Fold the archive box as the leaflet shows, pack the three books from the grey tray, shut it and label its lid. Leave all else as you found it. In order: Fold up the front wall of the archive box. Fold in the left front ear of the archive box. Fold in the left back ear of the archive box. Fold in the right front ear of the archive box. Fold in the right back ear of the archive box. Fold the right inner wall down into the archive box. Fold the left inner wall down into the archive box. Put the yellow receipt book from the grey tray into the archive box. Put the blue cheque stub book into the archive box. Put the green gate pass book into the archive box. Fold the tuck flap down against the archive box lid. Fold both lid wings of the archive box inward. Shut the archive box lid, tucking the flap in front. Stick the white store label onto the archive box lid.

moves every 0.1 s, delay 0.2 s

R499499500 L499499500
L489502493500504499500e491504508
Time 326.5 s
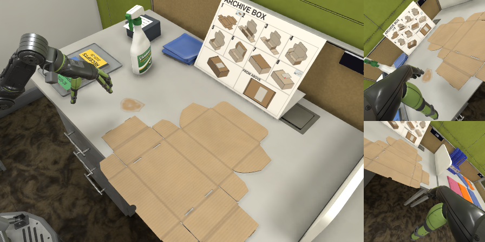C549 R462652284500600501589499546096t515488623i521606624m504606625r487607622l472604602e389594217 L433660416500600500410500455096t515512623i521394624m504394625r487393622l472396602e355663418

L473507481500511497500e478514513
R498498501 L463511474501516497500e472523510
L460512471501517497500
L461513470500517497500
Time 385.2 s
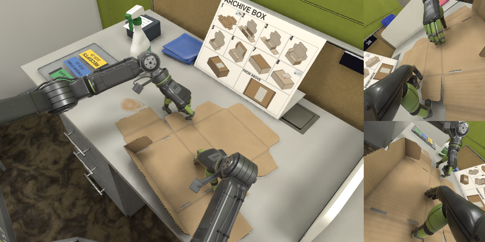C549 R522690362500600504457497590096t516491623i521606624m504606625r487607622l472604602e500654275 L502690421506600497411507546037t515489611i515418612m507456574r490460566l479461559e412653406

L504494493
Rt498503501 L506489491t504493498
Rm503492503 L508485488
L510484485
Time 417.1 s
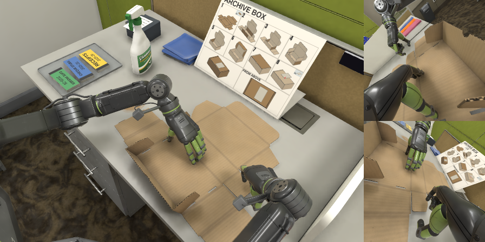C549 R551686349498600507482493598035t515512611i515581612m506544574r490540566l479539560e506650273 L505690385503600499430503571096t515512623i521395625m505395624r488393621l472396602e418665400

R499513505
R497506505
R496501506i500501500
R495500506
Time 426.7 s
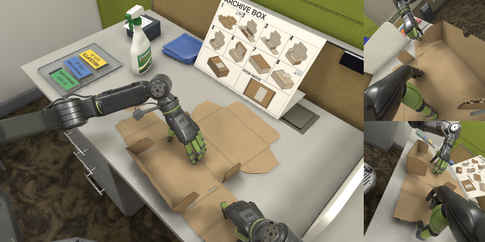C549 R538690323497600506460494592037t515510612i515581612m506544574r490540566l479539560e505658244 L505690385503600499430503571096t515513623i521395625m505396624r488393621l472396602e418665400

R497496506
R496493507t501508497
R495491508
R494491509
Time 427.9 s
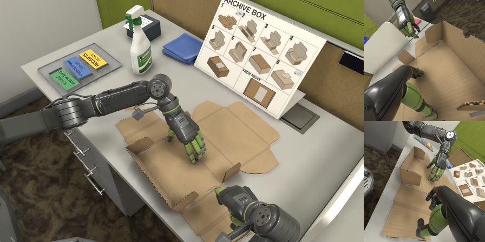C549 R533680329497600506460493592034t515513611i515581612m506544574r490540566l479539560e506656247 L505690385503600499430503571096t514512623i521395625m505395624r488393621l472396602e418665400

R520520473e497503485
R515530481e496507489
R505528493
R497519504
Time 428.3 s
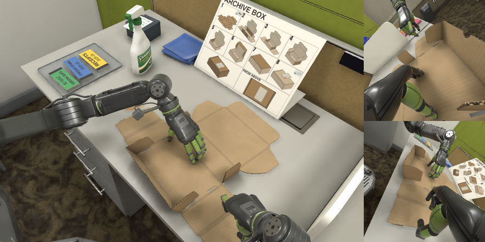C549 R538683322497600506460493592035t515513611i515581612m506544574r490540566l479539560e506656244 L505690385503600499430503571096t514512623i521395625m505395624r488393621l472396602e418665400

R491508512
R489498516
R489486515
R489477514
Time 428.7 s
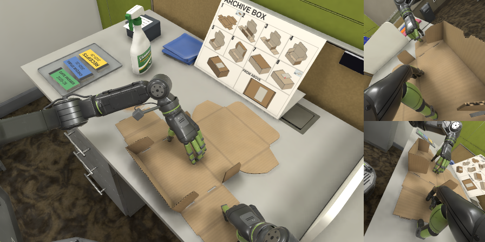C549 R538692323497600506460493592035t515513611i515581612m506544574r490540566l479539560e504659243 L505690385503600499430503571096t514512623i521395625m505395624r488393621l472396602e418665400

R487469517
R485465521
R482464526
R478466529
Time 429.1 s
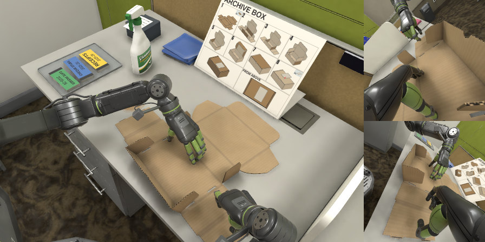C549 R532683329497600506460493592035t515513611i515581612m506544574r490540566l479539560e506657247 L505690385503600499430503571096t514512623i521395625m505395624r488393621l472396602e418665400

R475473533e504486523
R474481535
R475490534
R476498532
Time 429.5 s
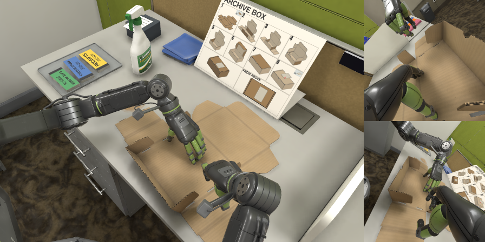C549 R523669342497600506460493592035t515513611i515581612m506544574r490540566l479539560e508651256 L505690385503600499430503571096t514512623i521395625m505395624r488393621l472396602e418665400

R479503529
R483505523 L498508500
R495500507 L498489500
R506494491 L498467499
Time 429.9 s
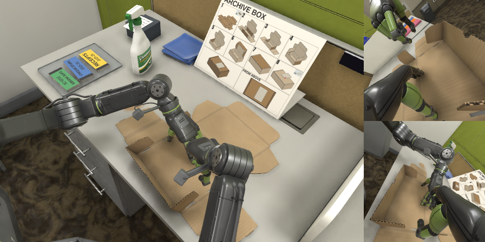C549 R512667356497600506460493592035t515513611i515581612m506544574r490540566l479539560e507650267 L505690385503600499430503571096t514512623i521395625m505395624r488393621l472396602e418665400

R511490483 L499450499t500501500
R510489482 L498450500
R510490483 L497461502498496501500
R511492484 L496474503496491501500
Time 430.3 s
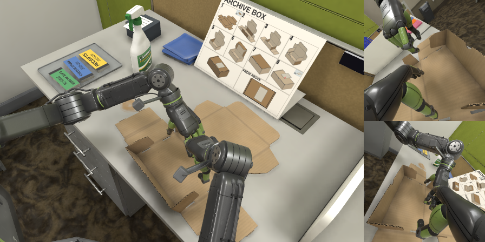C549 R513666355497600506461493592035t515513611i515581612m506544574r490540566l479539560e507650266 L505678386500600501430499572096t515512623i521395625m504394625r488393621l472396602e421658401

R511492484 L495486504495487500500
R512492484 L495494505493484500500
R511492485 L495499505492483500500
R509492486 L496501505493483500500
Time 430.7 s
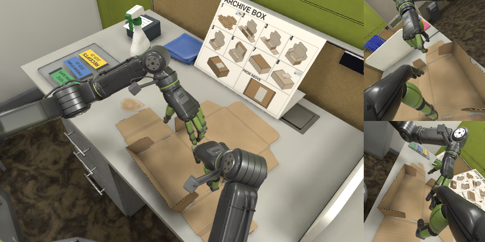C549 R518662348497600506460493592035t515513611i515581612m506544574r490540566l479539560e508648261 L503666387499600496422502563096t515513623i521395625m504394625r488393621l472396602e421654403

R508491486e501494492 L497501505493483500500
R508491487e501493493 L497500505492483500500
R507492490e501494497 L497500505492483499500
R503492493e501495499 L498500505493483499500
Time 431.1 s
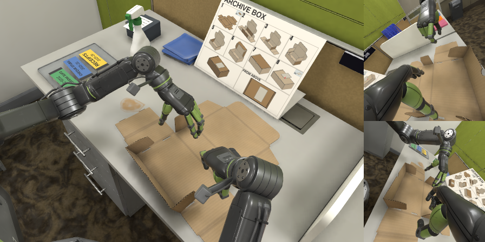C549 R523659342497600506460493592035t515513611i515581612m506544574r490540566l479539560e508646257 L502666388501599484408508540096t515513623i521395625m504394625r488393621l472396602e416659405

R501492496 L499500505493483500500e490507504
R499492498 L499499505493483500500
R497493501 L500499505492483500500
R494494504 L501498506492483500500
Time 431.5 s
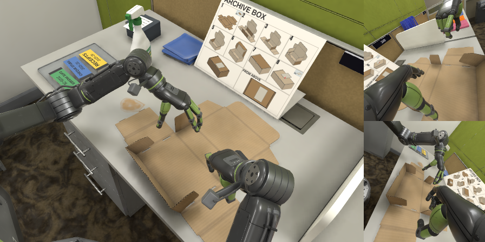C549 R526656338497600506460493592035t515513611i515581612m506544574r490540566l479539560e509644256 L502666390508596474402511513096t515513623i521395625m504394625r488393621l472396602e411663407

R492495507 L501498507493483500500
R490495510 L502498507493484500500
R488497511 L503498507493484500500
R487499512 L503498507493483500500
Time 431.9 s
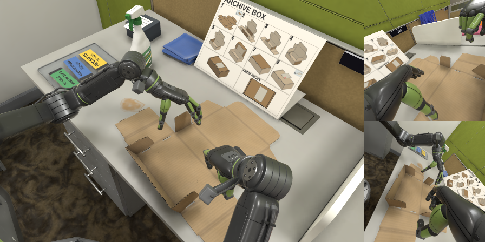C549 R524654340497600506460493592035t515513611i515581612m506544574r490540566l479539560e509643257 L503666393516593465402511486096t515513623i521395625m504394625r488393621l472396602e407666408

R487501513 L503497507493483500500
R486503515t500498502i500502502 L504497508493483500500
R486505515 L505497508493483500500
R486506515t500497504i500504506 L505497508492483499500
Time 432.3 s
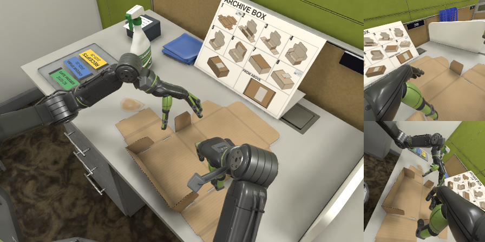C549 R519653345497600506460493592035t515513611i515581612m506544574r490540566l479539560e509643261 L505665396525588460409508460096t515513623i521395625m504394625r488393621l472396602e407668407

R487508514499499499500t500495509i500506509 L505498508492484499500
R487509514498498499500t500496507i500503506 L505500508492485499500
R487510514498497499500t500492507i500505506 L503502508490491495500
R488511514498498499500t500496505i500504504 L500505507488497490500
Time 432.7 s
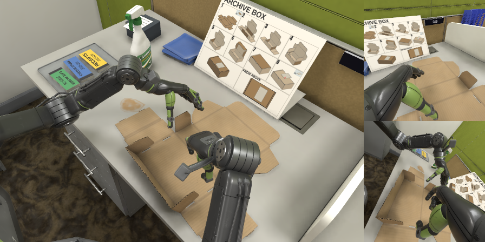C549 R513657352497600505460494591042t515509616i515587619m506544574r490540566l479539560e508645265 L508664400536583458422502437096t515513623i521395625m504394625r488393621l472396602e408670406

R488513513498498499500t498489503i500508503 L499508507487499487500
R489514513498498499500t501498501i500502501 L499509505487500487500
R490515512498498498500t502489499i500512498 L499510504487500487500
R490514511498498498500t500490498 L499509504487500488500
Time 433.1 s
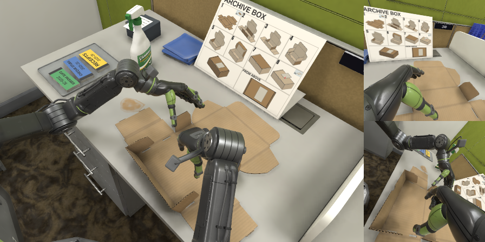C549 R508662358499600502456498590054t515500624i515594625m506544574r490540566l479539560e507646271 L509666403550569447428500431096t515513623i521395625m504394625r488393621l472396602e404677404

R494508507 L499505502492500492500
Rt499497499 L500501500
R500499499500500500500
hold
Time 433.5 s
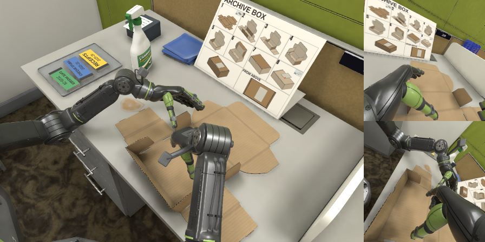C549 R504668363501600499454501589071t515489623i515605624m506544574r490540566l479539560e506648275 L509669404559550437427500431096t515513623i521395625m504394625r488393621l472396602e399685400

hold
hold
R499498498
L500499498
R499498498
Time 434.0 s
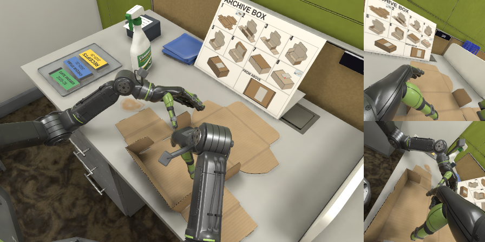C549 R504668363501600499454502589072t515488623i515606623m506544574r490540566l479539560e506648276 L510669404560550437428500431096t515513623i521395625m504394625r488393621l472396602e399685400

hold
hold
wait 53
R503498494t500502501i500498501e502496494 L497492497506500505500
R508497489501501501500t500505502i500495502 L496486494512501511500
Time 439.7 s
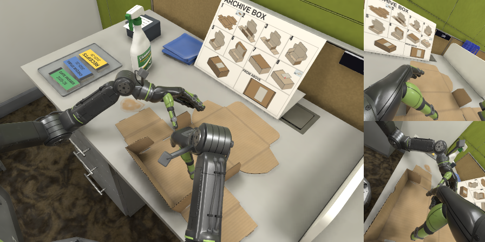C549 R504668362501600499454501589072t515488623i515606623m506544574r490540566l479539560e506648275 L510669404560550437428500431096t515513623i521395625m504394625r488393621l472396602e399685400

R510496486 L496483492514501513500
R510497486501501500500t500506501i500496501 L496485492513500513500
R509497487501501500500t500504501i500497501 L496486493513500513500
R509497487501501501500t500511502i500489502m500500498r500500498l500500498 L497488493514502512500
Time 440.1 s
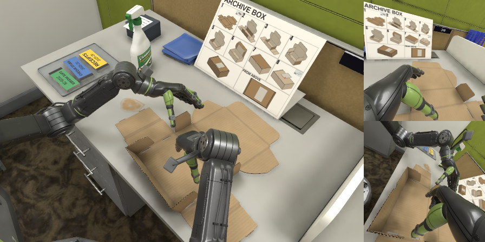C549 R508667358500600500455500589065t515492624i515601625m506544574r490540566l479539560e507647271 L508665402550568446427500432096t515513623i521395625m504394625r488393621l472396602e402678403

R509497487501501501500t500501500i500496501m500499500r500500499l501500500 L498492493512507507500
R509497486501501500500t500510501i500489501m500500498r500500498l500500498 L499495493509513503500
R509496487501501500500t500498498i500502498m500500501r500500501l500500501 L499498494508516501500
R509496487501501500500t500499498 L499500494508517500500
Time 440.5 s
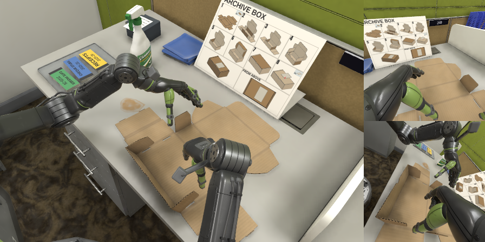C549 R512666353499600501457498590054t515499626i515593627m506543573r490540565l479539559e507648266 L507662399536583458422502437096t515513623i521395625m504394625r488393621l472396602e408669406

R509497487501501501500t500498499i500503499 L499500494507517500500
R509497487501501501500t500503499i500496498 L500501494507517500500
R509498488501501500500t500505497 L500501493508517500500
R509500488501502500500t500505496i500495494 L500501494508517500500
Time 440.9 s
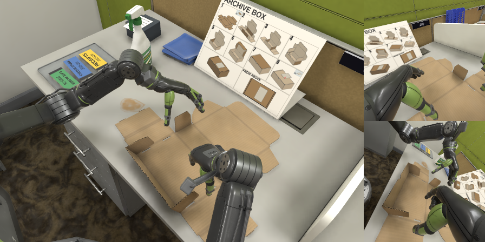C549 R517665347498600503458496591053t515500624i515593625m506544574r490540566l478539560e508648261 L506662397525588460409507459096t515513623i521395625m504394625r488393621l472396602e409666407

R508500488t500505493i500496493 L499501494507517500500
R508500488501501501500t500507501i500493500m500500499r500500499l500500499 L499501493507517500500
R508500488t500500501i500499496m500500501r500500501l501500500 L499501494508516500500
R508501488501501500500t500502494i500498493m500500501r500500501 L499501494508516500500
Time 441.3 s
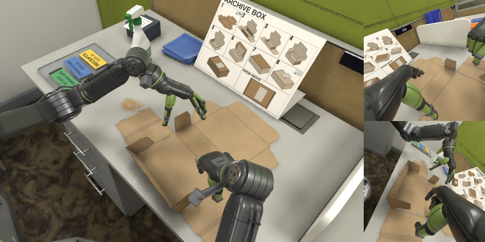C549 R521665342498600505460495591041t515508619i515585619m506544574r490540566l478539560e508649257 L506664395515593466402510486096t515513623i521395625m504394625r488393621l472396602e411664407

R508503488t500505495i500498500m499500500r500501500 L499501494507517500500
R507504489t500512496i501490501m500500497r500500497l500500497 L499500493507517500500
R507505490t500500495i500499497m500500499r500500499l500499500 L499501493507517500500
R507505490t500499500i500499497l500499500 L499501493508517500500
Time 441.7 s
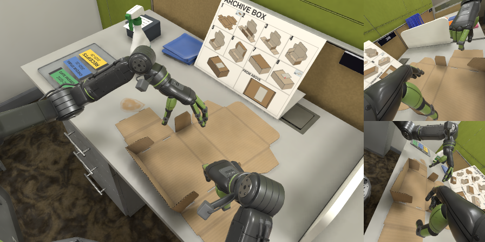C549 R525667337497600506461494592035t515513616i515582618m506544574r490541566l479539560e508650252 L506665392507596474401511513096t515513623i521395625m504394625r488393621l472396602e414660406

R507505490t499494499i499505496m500500502r500500502l500500502 L499502493508516500500
R507506489t500500499i500501500m500500501r500500501l500501500 L499501494507516500500
R507507490t501507498i501494499m500500498r500501498l500501498 L498501494507517500500
R506509491t500500499i500500499m501500500r499500500l501500500 L499502493508517500500
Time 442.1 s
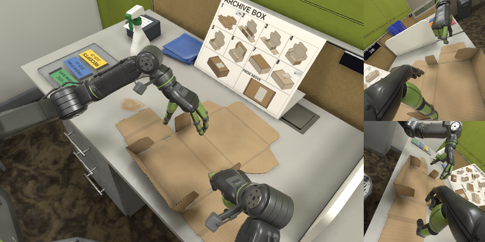C549 R529669332497600506461493592034t515513615i515580613m506544574r490540566l479539559e507651250 L506666390502599485408507538096t515513623i521395625m504394625r488393621l472396602e418657404

R506509491t500503499i500497498m500500499r500500499l500500499 L499504494508516500500
R506509490t499496499i499504500m500500501r500500501l500500501 L498508494507516500500
R506509490t500497498i500504499r500500501l500500501 L498515495505512500500
R506509491m500500501 L498522497503507500500
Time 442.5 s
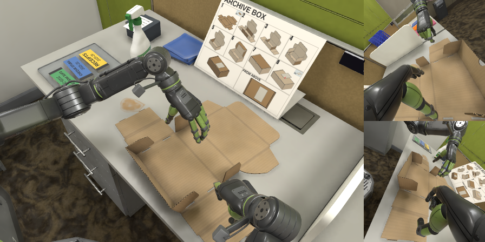C549 R532674328497600506461493592029t515516613i515577612m506544573r490540565l479539558e507653247 L506668387499600497421501561096t515513623i521395625m504394625r488393621l472396602e422653402

R506510492t500498499 L498530499
R506510491e499501494 L499533500
R506509491 L499532500
R506509491 L498528500
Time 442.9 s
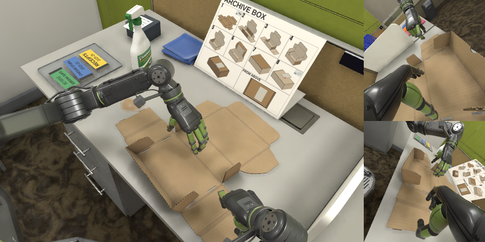C549 R535679324497600506461493592035t515513611i515581611m506544574r490540566l479539560e506654244 L505679386498600501427498568096t515513623i521395625m504394625r488393621l472396602e422657401

R506510491 L498523500e495509500
R506509491 L499519500
R503505495 L498515501
R501502499 Lm499499501
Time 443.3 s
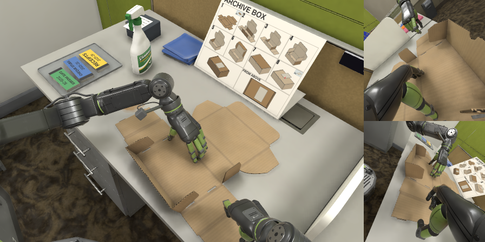C549 R538683320497600506461493592035t515512611i515581611m506544574r490540566l479539560e505655242 L506690386500600500427500568096t515513623i521395625m505395624r488393621l472396602e419664400

Lm499499502
L498512501502500504500
Lt500499500m498498502
Lm498498503
